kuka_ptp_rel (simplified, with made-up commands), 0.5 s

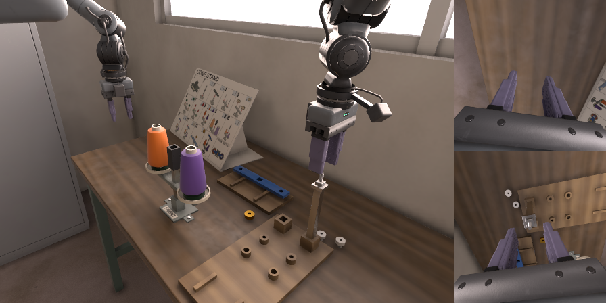R joints 89 51 -113 101 -67 -5 45, 459 -301 240, 0 0 -100, -100 -8 0, 42. L joints 81 76 -124 120 -53 -22 30, 282 382 171, 0 0 -100, 99 -13 0, 42. Torso joints 554. Base. Camera -9 -592 528, 54 70 -46, 80 -61 1

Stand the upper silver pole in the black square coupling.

R: PTP_REL {A1 -1.25, A2 -0.51, A3 -0.14, A4 -1.18, A5 1.03, A6 -0.47, A7 -0.07}
L: PTP_REL {A1 0.01, A2 0.06, A3 0.00, A4 0.01, A5 -0.02, A6 0.00, A7 -0.04}
